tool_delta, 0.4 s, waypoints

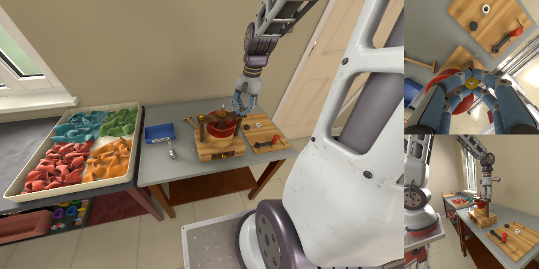R 169 353 472, 1 100 0, 82 -1 -57, 0, tips 19 -7 147, 18 8 148, -18 7 147, -18 -8 147. Camera 583, 0 73 68, 100 0 0

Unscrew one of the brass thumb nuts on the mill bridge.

R500500500500500394501t500515493i500480489m500481489r500520489
